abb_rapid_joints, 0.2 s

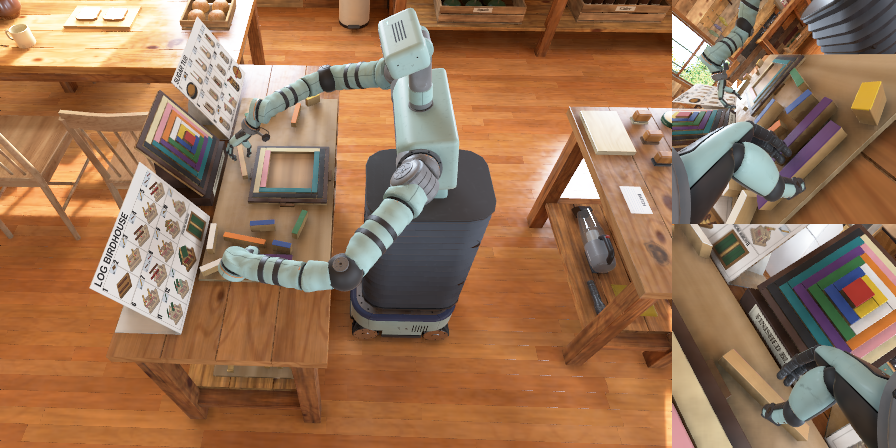R joints 64 40 -50 81 66 -74 56, 636 -137 853, 0 0 -100, 96 27 0, 35, tips 12 16 105, 18 63 105, 4 63 105. L joints 58 68 -53 73 145 -87 -58, 525 330 855, 0 0 -100, 0 100 0, 30, tips 12 -18 105, 17 -60 105, 3 -61 106. Torso joints 219. Base. Camera 256 1052 2048, 2 -60 -80, -100 -3 -1
T_ROB_R: MoveAbsJ [64.1,40.3,-50.1,81.1,66.0,-73.7,55.6], vmax, fine, tool0;
T_ROB_R: g_MoveTo 34.9;
T_ROB_R: Set_thumb [12.4,15.6,104.6];
T_ROB_R: Set_index [18.0,62.9,105.5];
T_ROB_R: Set_middle [3.6,63.3,105.2];
T_ROB_L: MoveAbsJ [58.2,67.9,-53.5,72.7,145.0,-87.0,-57.6], vmax, fine, tool0;
T_ROB_L: g_MoveTo 30.4;
T_ROB_L: Set_thumb [12.4,-17.9,104.6];
T_ROB_L: Set_index [17.5,-60.5,105.4];
T_ROB_L: Set_middle [3.0,-61.2,105.5];
Set_torso [218.5];
Set_base [0.0,0.0,0.0];

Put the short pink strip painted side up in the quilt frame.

T_ROB_R: MoveAbsJ [63.6,40.2,-50.2,80.7,65.4,-72.6,54.9], vmax, fine, tool0;
T_ROB_R: Set_thumb [12.5,15.5,104.4];
T_ROB_R: Set_index [17.9,62.9,105.4];
T_ROB_R: Set_middle [3.6,62.7,105.2];
T_ROB_L: g_MoveTo 30.7;
T_ROB_L: Set_thumb [12.4,-17.6,104.6];
T_ROB_L: Set_middle [3.0,-61.7,105.4];
Set_base [0.2,0.1,0.0];
